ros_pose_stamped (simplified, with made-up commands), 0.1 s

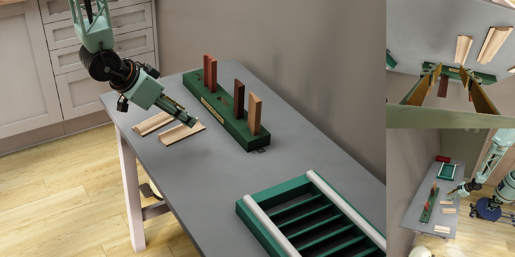R 774 336 104, 67 4 -74, -8 100 -2, 62. Camera 268 -766 968, 35 72 -60, 89 -45 -2
pose: {position: {x: 0.7742, y: 0.3357, z: 0.1045}, orientation: {x: -0.044, y: 0.933, z: 0.004, w: 0.357}}
gripper: {position: 0.0616}

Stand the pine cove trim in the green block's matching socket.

pose: {position: {x: 0.7597, y: 0.3576, z: 0.0821}, orientation: {x: -0.062, y: 0.958, z: 0.013, w: 0.279}}
